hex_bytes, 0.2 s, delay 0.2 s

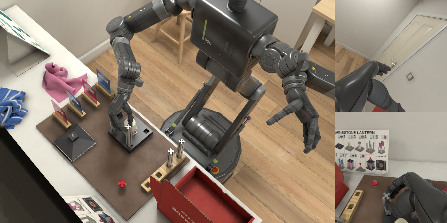R -94 1230 725, 36 80 -47, -81 2 -58, 11, tips 14 31 124, 24 57 126, 6 57 125, -10 40 61, -20 37 58. L 370 832 482, -60 19 -77, -79 -4 61, 96, tips 15 12 123, 21 -106 124, 4 -106 125, -13 -107 122, -28 -104 102. Base. Camera 2205, 5 84 55, 100 -5 0

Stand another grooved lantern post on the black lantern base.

7E6805824800800800FFF800800800800800800800800800800800800800800800800800800800800800000800800800800800800800800800800800800800800800800800800
